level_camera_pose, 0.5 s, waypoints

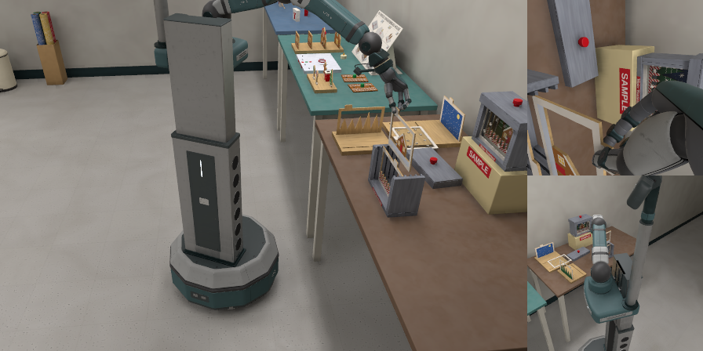R 449 662 1430, 0 73 -68, 91 29 31, 0, tips 19 39 125, 20 53 124, 3 47 118. Base. Camera 974, 0 54 84, 100 0 0
R612665608500573432591529531000t500500500i500500500m500500500 B500500500

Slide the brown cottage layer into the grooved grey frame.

R612668608500573432591529530000t499521491i500487494m503492494
